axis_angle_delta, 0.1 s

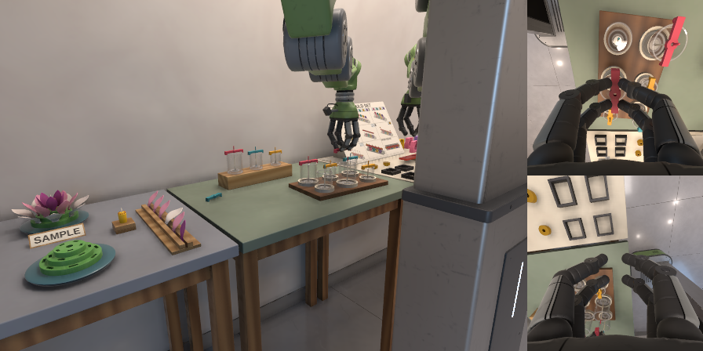R 335 -544 985, 0 0 -100, -99 11 0, 19, tips 18 -18 146, 18 18 146, -18 18 146, -18 -17 146. L 424 -281 954, 0 2 -100, 100 -2 0, 7, tips 18 11 146, 18 -12 146, -18 -11 146, -18 12 146. Base. Camera -314 540 1149, 80 -54 -26, -56 -82 -4

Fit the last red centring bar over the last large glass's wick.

right position: 0.0 0.0 0.0; gripper: 1.9; thumb: 0.0 0.1 0.0; index: 0.0 -0.1 0.0; middle: 0.0 -0.1 0.0; ring: 0.0 0.0 0.0
left position: -0.3 -1.9 -0.9; rotation: -0.11 0.04 -0.99 4.4; gripper: 0.0; thumb: 0.0 -0.9 -0.3; index: 0.0 1.4 -0.6; middle: 0.0 1.3 -0.6; ring: 0.0 -1.4 -0.6
base: 0.0 0.0 0.0
